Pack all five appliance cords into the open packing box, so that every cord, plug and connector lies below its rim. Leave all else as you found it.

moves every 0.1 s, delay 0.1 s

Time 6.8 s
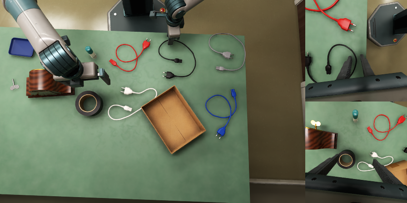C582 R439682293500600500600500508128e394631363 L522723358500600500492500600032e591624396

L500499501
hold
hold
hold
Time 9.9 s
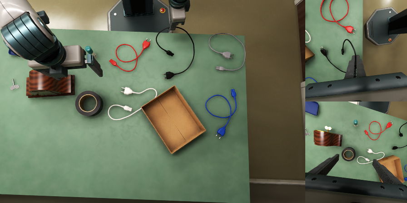C582 R439650293500600500600500508128e395599364 L522690358500600500492500600004e591592397

R500471501e503474497 L500471501e499473497
R500471502e502474497 L500471501e500473497
R500474502e501474497 L500473501e499473497
R499478502e500476497 L500478501e499476496
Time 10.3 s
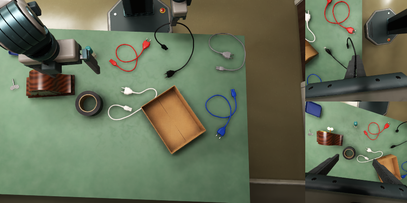C582 R439642292500600500600500508128e394590363 L522682357500600500492500600004e592584397

R499485501e501484497 L500486501e499483496
R499492501
hold
L500498501
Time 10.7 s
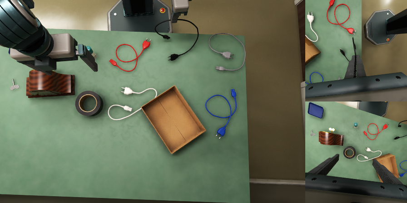C582 R439637293500600500600500508128e394586363 L522678358500600500492500600004e591579396

hold
hold
hold
L499495501499500500500
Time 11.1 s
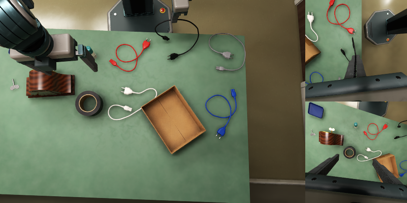C582 R439637292500600500600500508128e394586363 L522677358500600500492500600004e591579396

L500492500
L500485498498499500500
L500478497497499501500
L500469495496498501500
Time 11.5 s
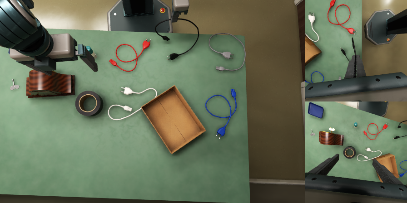C582 R439637292500600500600500508128e394586363 L522675357500600499492501600004e592578398

L500461494496498501500
L500452491495498501500e501486518
L501445488494498501500e500484521
L500437484492497502500e498482522
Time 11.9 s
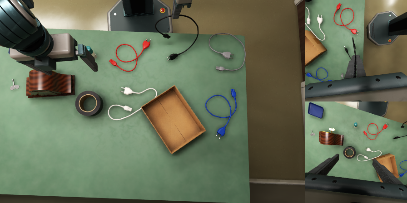C582 R439637292500600500600500508128e394586363 L522664355499600494490505599004e593574403

L499431480491496502500e496482520
L498426473490496502500e492482516
L496425467489495502500e487483511
L494429460489495502500e482485505
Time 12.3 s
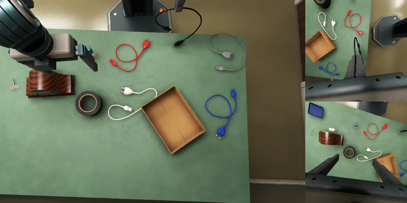C582 R439637293500600500600500508128e394586363 L522643348497599485486514598004e591568410

L492434455488495502500e478487498
L491442448489496502500e473489490
L489449442489496502500
L487458436490496502500
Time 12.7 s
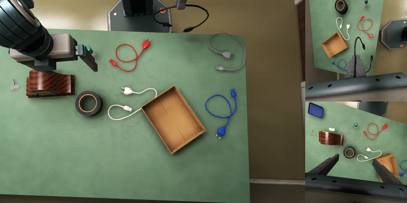C582 R439637292500600500600500508128e394586363 L520623334495596474481524595004e584564408

L485466431490496502500
L483475427490496502500e459505463
L482482424490497502500e456509460
L482489424491497501500e454513460
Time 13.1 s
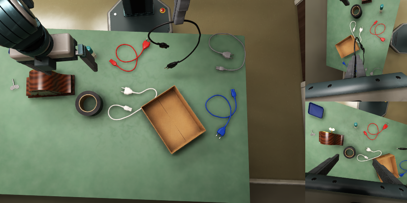C582 R439637292500600500600500508128e394586363 L515613312494594465476532592004e572565398

L483493427491497501500
L484496433492497501500
L486498440493498501500
L487499448494498501500
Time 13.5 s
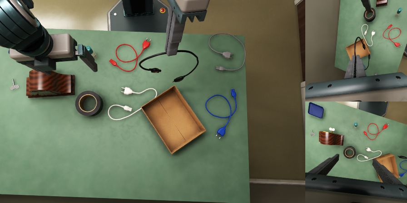C582 R438637292500600500600500508128e394586363 L510610290494591458473539588004e558570386

L489500455495498501500
L491500463495498501500
L493500470
L495499479
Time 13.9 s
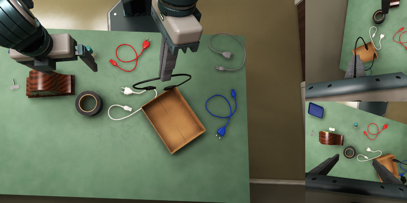C582 R438637292500600500600500508128e394586363 L506611276494589454471542586004e549576379

R501499502 L497499486498500500500
hold
hold
L500499500499500500500
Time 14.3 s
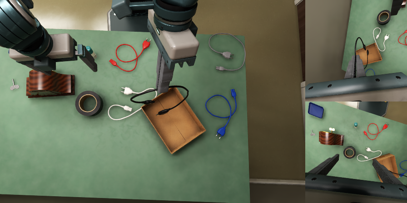C582 R438637292500600500600500508128e394586363 L505611271494588453471544585004e545578376

hold
hold
hold
hold
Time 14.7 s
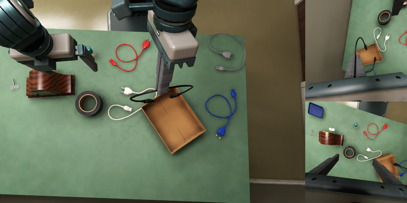C582 R439637292500600500600500508128e394586363 L505611270494587452471544585004e545578376

hold
L501499503
hold
hold
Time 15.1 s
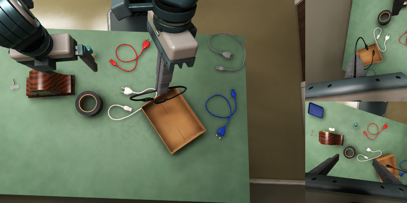C582 R439637292500600500600500508128e394586363 L505611271494587452470544585004e545578376

L501499503
hold
hold
L501499502
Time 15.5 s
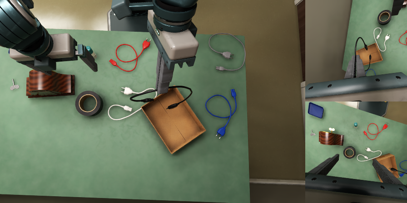C582 R439637292500600500600500508128e394586363 L505611271494587452470544585004e545578377

hold
hold
hold
hold
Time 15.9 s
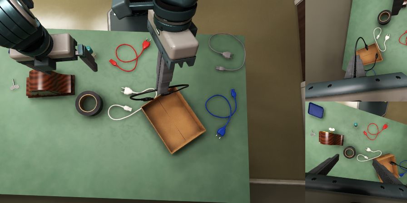C582 R439637292500600500600500508128e394586363 L505611271494587452470544585004e545578377

hold
hold
hold
hold
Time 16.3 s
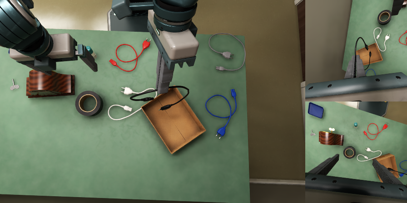C582 R439637292500600500600500508128e394586363 L505611271494587452470544585004e546578376

hold
hold
hold
hold
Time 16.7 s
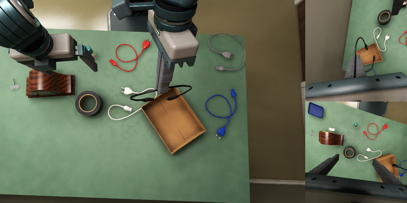C582 R439637292500600500600500508128e394586363 L505611271494587452470544585004e546578376

hold
hold
hold
hold
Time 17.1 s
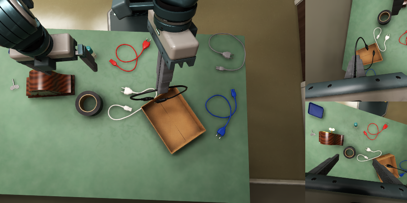C582 R439637292500600500600500508128e394586363 L505611271494587452470544585004e545578376

hold
hold
hold
hold
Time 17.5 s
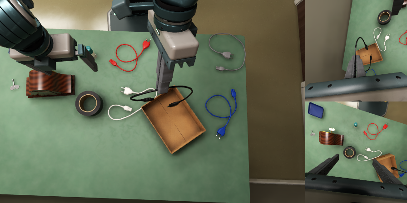C582 R439637292500600500600500508128e394586363 L505611271494587452471544585004e545578376

hold
hold
hold
hold
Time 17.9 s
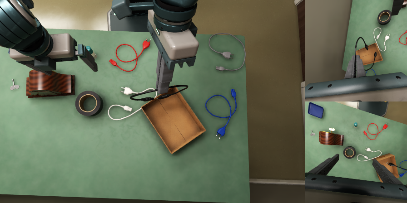C582 R439637292500600500600500508128e394586363 L505611271494587452470544585004e545578376

hold
hold
hold
hold
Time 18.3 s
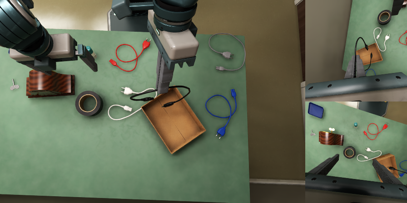C582 R439637292500600500600500508128e394586363 L505611271494587452471544585004e545578376

hold
hold
hold
hold
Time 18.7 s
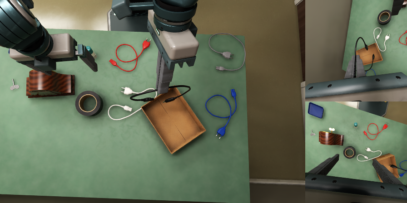C582 R439637292500600500600500508128e394586363 L505611271494587452471544585004e545578376

hold
hold
hold
hold
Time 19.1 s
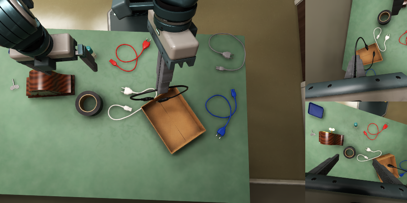C582 R439637292500600500600500508128e394586363 L505611271494587452470544585004e545578376

hold
hold
hold
hold
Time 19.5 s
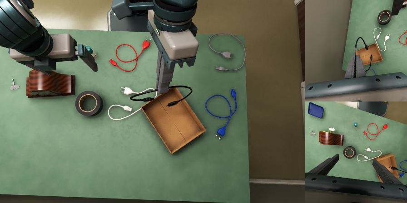C582 R439637292500600500600500508128e394586363 L505611271494587452471544585004e545578376

hold
hold
hold
hold
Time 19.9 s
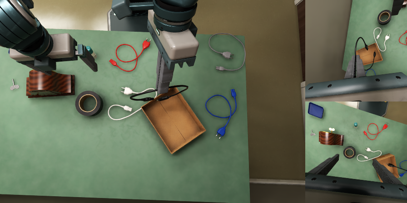C582 R439637292500600500600500508128e394586363 L505611271494587452470544585004e545578376

hold
hold
hold
hold
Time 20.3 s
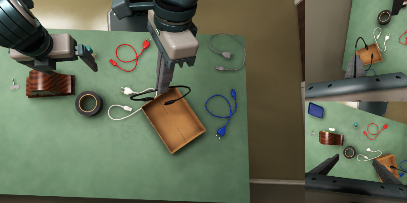C582 R439637292500600500600500508128e394586363 L505611271494587452470544585004e545578376

hold
hold
hold
hold
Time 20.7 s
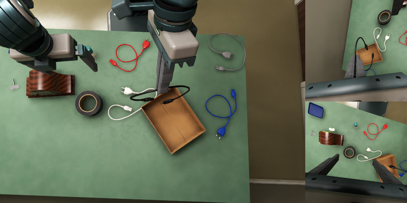C582 R439637292500600500600500508128e394586363 L505611271494587452471544585004e545578376

hold
hold
hold
hold
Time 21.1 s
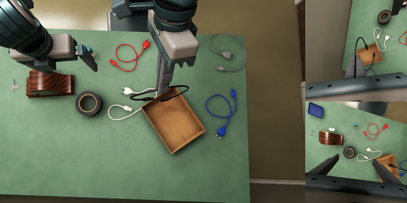C582 R439637292500600500600500508128e394586363 L505611271494587452470544585004e545578376

hold
hold
hold
hold
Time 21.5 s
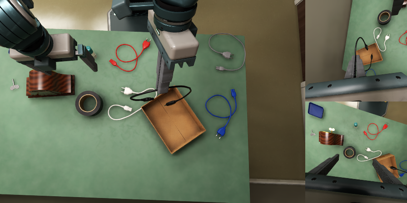C582 R439637292500600500600500508128e394586363 L505611271494587452471544585004e545578376

hold
hold
hold
hold
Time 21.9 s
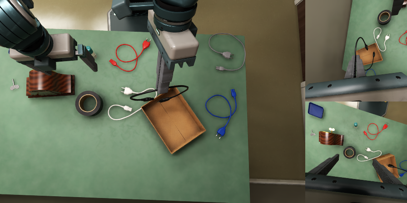C582 R439637292500600500600500508128e394586363 L505611271494587452470544585004e545578376

hold
hold
hold
hold
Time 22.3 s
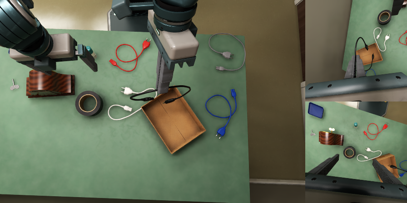C582 R439637292500600500600500508128e394586363 L505611271494587452470544585004e545578376

hold
hold
hold
hold
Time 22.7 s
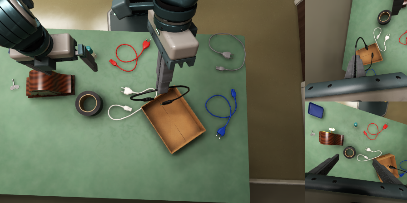C582 R439637292500600500600500508128e394586363 L505611271494587452471544585004e545578376

hold
hold
hold
hold
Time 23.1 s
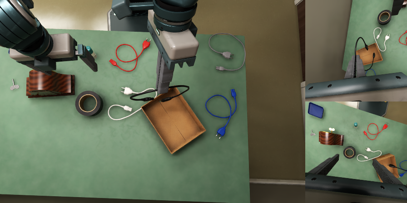C582 R439637292500600500600500508128e394586363 L505611271494587452470544585004e545578376

hold
hold
hold
hold
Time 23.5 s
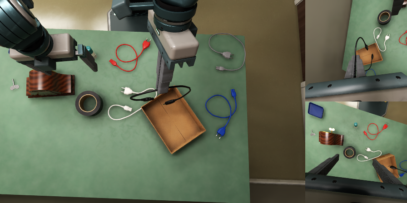C582 R439637292500600500600500508128e394586363 L505611271494587452471544585004e545578376

hold
hold
hold
hold
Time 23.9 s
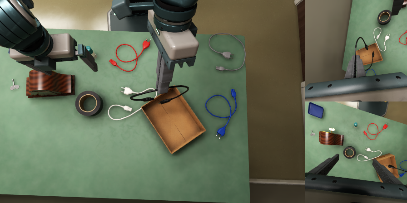C582 R439637292500600500600500508128e394586363 L505611271494587452470544585004e545578376

hold
hold
hold
hold
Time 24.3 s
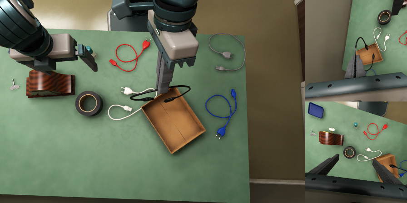C582 R439637292500600500600500508128e394586363 L505611271494587452471544585004e545578376

hold
hold
hold
hold
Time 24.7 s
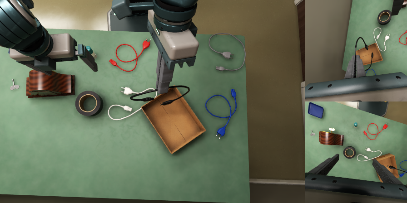C582 R439637292500600500600500508128e394586363 L505611271494587452471544585004e545578376

hold
hold
hold
hold
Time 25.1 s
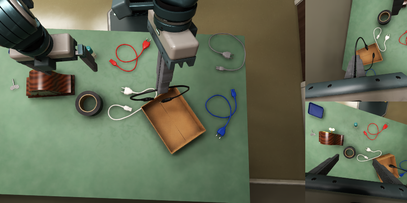C582 R439637292500600500600500508128e394586363 L505611271494587452471544585004e545578376

hold
hold
hold
hold
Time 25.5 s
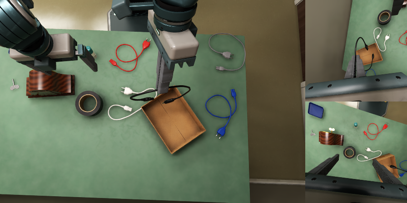C582 R439637292500600500600500508128e394586363 L505611271494587452471544585004e545578376

hold
hold
hold
hold
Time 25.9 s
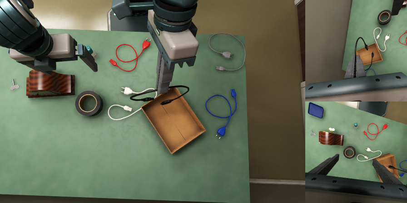C582 R439637292500600500600500508128e394586363 L505611271494587452470544585004e545578376

hold
hold
hold
hold
